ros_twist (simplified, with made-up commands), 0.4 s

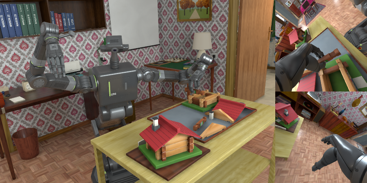R 432 -373 1208, 0 0 -100, 100 0 0, 96, tips 15 -12 123, 21 106 124, 4 106 125, -13 107 122, -28 104 102. L 336 453 937, 1 -1 -100, -29 96 -1, 13, tips 15 -31 124, 24 -59 126, 6 -59 125, -10 -42 56, -22 -42 51. Base. Camera 1613 -444 1445, -89 34 -31, 38 92 -7

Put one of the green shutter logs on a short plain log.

right_twist: {linear: {x: 0.000, y: 0.001, z: 0.000}, angular: {x: 0.00, y: 0.00, z: 0.00}}
right_gripper: {position: 0.096}
right_thumb: {thumb_x: 0.000, thumb_y: 0.000, thumb_z: 0.000}
right_index: {index_x: 0.000, index_y: 0.000, index_z: 0.000}
right_middle: {middle_x: 0.000, middle_y: 0.000, middle_z: 0.000}
right_ring: {ring_x: 0.000, ring_y: 0.000, ring_z: 0.000}
right_little: {little_x: 0.000, little_y: 0.000, little_z: 0.000}
left_twist: {linear: {x: -0.008, y: 0.063, z: -0.031}, angular: {x: 0.00, y: 0.00, z: -0.12}}
left_gripper: {position: 0.000}
left_thumb: {thumb_x: 0.000, thumb_y: 0.000, thumb_z: 0.000}
left_index: {index_x: 0.000, index_y: 0.000, index_z: 0.000}
left_middle: {middle_x: 0.000, middle_y: 0.000, middle_z: 0.000}
left_ring: {ring_x: 0.000, ring_y: 0.000, ring_z: 0.000}
left_little: {little_x: 0.000, little_y: 0.000, little_z: 0.000}
cmd_vel: {linear: {x: 0.000, y: 0.000}, angular: {z: 0.000}}
